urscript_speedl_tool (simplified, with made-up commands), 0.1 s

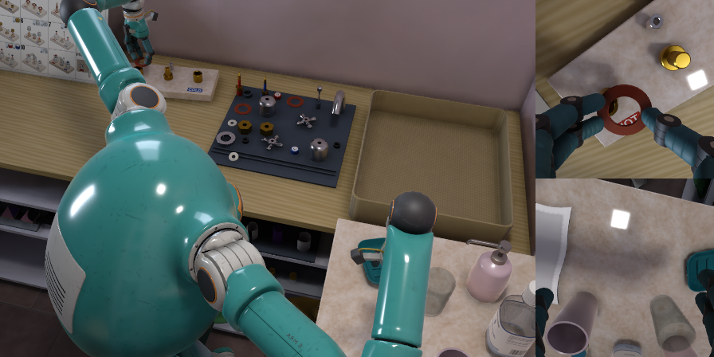R 235 932 583, 0 100 0, -1 0 100, 126, tips 0 -75 146, 12 74 147, -12 74 147. L -384 1080 1536, 1 100 0, 72 -1 -69, 33, tips 0 24 145, 12 -26 147, -12 -26 146. Base. Camera 1187, 1 73 68, 100 -1 0

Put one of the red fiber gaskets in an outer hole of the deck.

right: speedl(in_tool([0.000, 0.000, 0.000, 0.00, 0.00, 0.00]), a=5)
right: rq_move(0)
right: set_thumb([0.000, 0.000, 0.000])
right: set_index([0.000, 0.000, 0.000])
right: set_middle([0.000, 0.000, 0.000])
left: speedl(in_tool([-0.003, -0.029, 0.081, 0.00, 0.00, 0.00]), a=5)
left: rq_move(218)
left: set_thumb([0.000, 0.000, 0.000])
left: set_index([0.000, 0.000, 0.000])
left: set_middle([0.000, 0.000, 0.000])
set_base([0.000, 0.000, 0.00])
